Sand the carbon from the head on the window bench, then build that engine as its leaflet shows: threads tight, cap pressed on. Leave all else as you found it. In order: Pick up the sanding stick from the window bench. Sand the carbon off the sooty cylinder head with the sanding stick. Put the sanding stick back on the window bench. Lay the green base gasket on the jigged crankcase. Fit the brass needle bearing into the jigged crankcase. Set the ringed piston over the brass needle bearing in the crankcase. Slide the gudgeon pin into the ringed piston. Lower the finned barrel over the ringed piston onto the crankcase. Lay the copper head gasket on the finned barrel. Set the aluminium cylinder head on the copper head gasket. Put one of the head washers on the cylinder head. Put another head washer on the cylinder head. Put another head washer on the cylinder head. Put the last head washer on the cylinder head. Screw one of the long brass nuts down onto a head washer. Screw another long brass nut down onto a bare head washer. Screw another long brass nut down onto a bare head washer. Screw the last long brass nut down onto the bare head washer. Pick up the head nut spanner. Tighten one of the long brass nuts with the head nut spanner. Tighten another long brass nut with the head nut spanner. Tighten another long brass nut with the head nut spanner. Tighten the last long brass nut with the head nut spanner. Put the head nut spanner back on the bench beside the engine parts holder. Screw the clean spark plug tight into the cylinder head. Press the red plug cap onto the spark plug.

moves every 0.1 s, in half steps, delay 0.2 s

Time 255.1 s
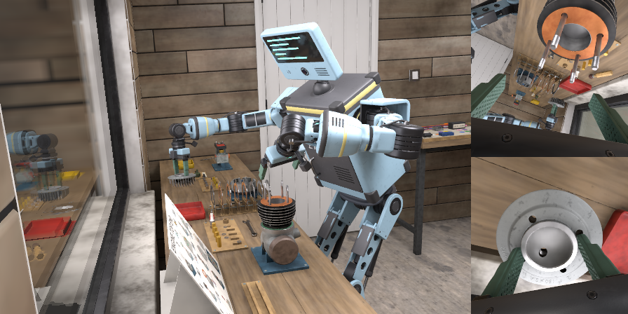C513 R427630756502599487567489427071e498578790 L531589587485567573409519464110e614561547

R540450440484506495500 L510464493574494494500e512554503
R527464457488506497500 L506474495552498496500e502568509
R522472466490504497500 L506480498542500496500e497586515
R522474466490504497500 L506482495540500497500e496590521
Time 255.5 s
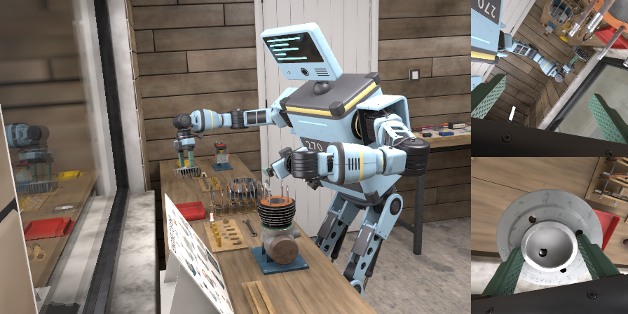C513 R437619742505597475563477425071e500575794 L533580586480514597412542476110e619572547

R529468455488504497500 L506482501536500498500e495580524
R543458437484506495500 L500482520526500498500e497556520
R552452423480508493500 L496486528514500499500e497534512
R555454418480508493500 L498492517
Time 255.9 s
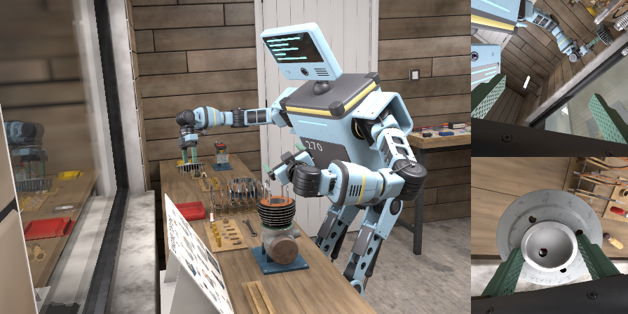C513 R443613733507594467559469425071e501574795 L533576586480488597414549488110e618590551

R556456415480508493500
R559458412478508491500
R557460414480508490500
R557462414480506490500e490506487
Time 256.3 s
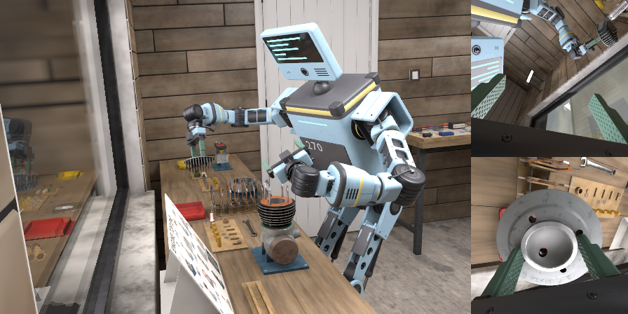C513 R455603715509588453552455427071e502573796 L533574589480484597414550490110e618595553

R557464414478506491500e489506486
R559466412477506490500e487510483
R559468412479506489500e483516478
R558468411480506490500
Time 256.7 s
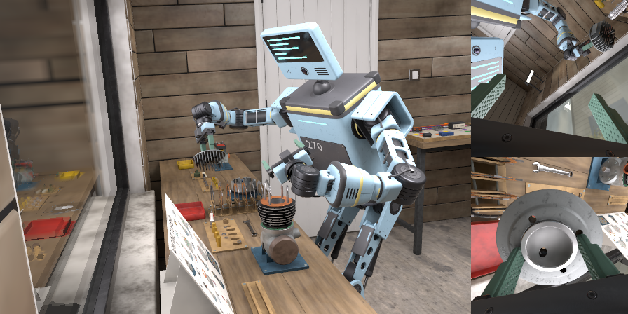C513 R468596696513579440545441432071e500575793 L533575589480484597414550490110e618594553

R559470410480506490500
R561470411479506489500
R560470414479506489500
R559472415479506489500
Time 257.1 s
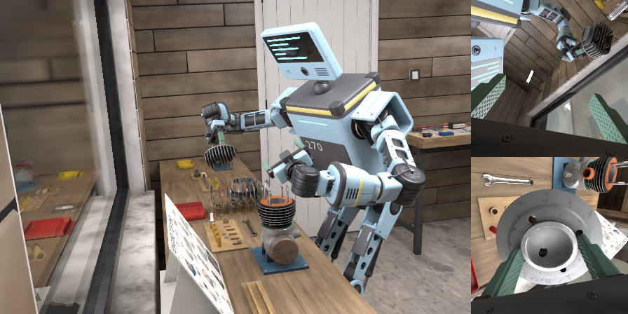C513 R481590677515568429537429440071e495579786 L533575589480484597414550490110e618594553

R559474412477506490500
R559474412479504489500e476526438
R561472411479504489500e477524430
R559474412479504489500e480528425
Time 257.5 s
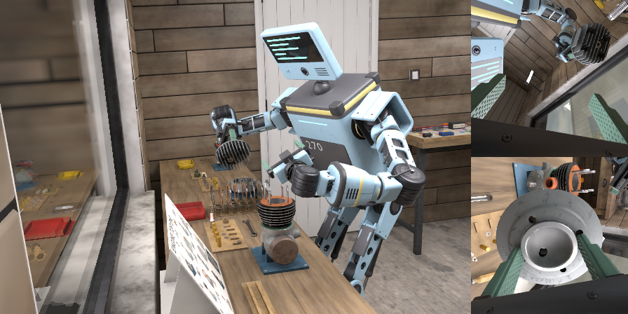C513 R495585658517555418528418450071e490585775 L533575589480484597414550490110e618594553

R562474413479504489500
R560474414479504489500
R559470412479504489500
R559472415480502487500
